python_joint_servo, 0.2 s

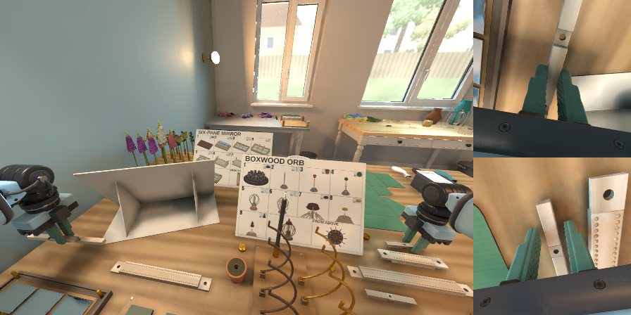R joints 100 62 -73 49 84 -83 88, 533 -635 8, 0 1 -100, -98 21 1, 28. L joints 116 51 -84 60 -94 90 89, 614 471 84, 0 0 -100, 98 -18 0, 13. Torso joints 350. Base. Head -6 26. Camera 225 -9 514, 90 -9 -44, -10 -99 0
right.servo_j([1.754, 1.087, -1.276, 0.858, 1.467, -1.450, 1.534])
right.gripper.move(0.028)
left.servo_j([2.016, 0.884, -1.460, 1.048, -1.642, 1.575, 1.553])
left.gripper.move(0.013)
torso.move(0.350)
base.move(0.000, 0.000, 0.000)
head.move(-0.101, 0.452)

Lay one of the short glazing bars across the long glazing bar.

right.servo_j([1.754, 1.089, -1.278, 0.868, 1.460, -1.448, 1.543])
right.gripper.move(0.000)
left.gripper.move(0.000)
head.move(-0.099, 0.452)
